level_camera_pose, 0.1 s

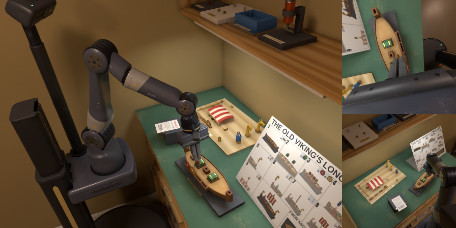R 12 738 787, 8 99 -15, -89 0 -45, 4. Base. Camera 891, -7 56 83, 99 12 0
R503684447508599485411500455004 B500500500

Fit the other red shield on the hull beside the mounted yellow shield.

R502690440508599485411500454004
